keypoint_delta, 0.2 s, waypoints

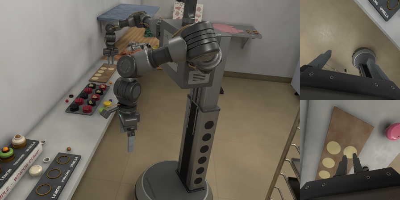R -266 736 1951, 0 100 0, 88 0 48, 18. L -54 599 799, 0 100 0, -31 0 95, 110. Base. Camera 1644, 3 47 88, 100 -6 0

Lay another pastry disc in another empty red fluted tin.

R502518500499500499499501499 L500500500 B500500500
